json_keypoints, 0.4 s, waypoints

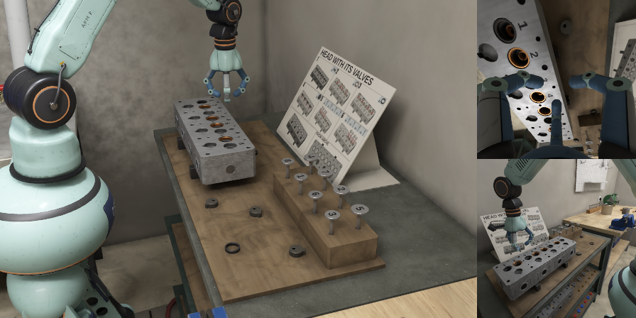R 461 246 160, -1 0 -100, 73 -68 -1, 44, tips 0 -30 132, 26 15 133, -26 15 133. Base. Camera 147 -1128 681, 21 86 -45, 97 -26 -4
{"arm": {"points": [462.0, 246.0, 279.9, 437.1, 268.1, 160.2, 484.0, 224.6, 159.5], "thumb": [0.0, -30.0, 132.4], "index": [25.7, 14.8, 133.0], "middle": [-26.1, 15.1, 132.9]}, "base": [0.0, 0.0, 0.000]}

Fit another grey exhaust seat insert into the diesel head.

{"arm": {"points": [503.7, 181.5, 242.9, 483.3, 207.6, 123.2, 521.4, 155.9, 122.7], "thumb": [0.0, -30.2, 132.4], "index": [25.8, 14.9, 132.9], "middle": [-26.1, 15.3, 132.8]}, "base": [-0.2, 0.0, 0.000]}
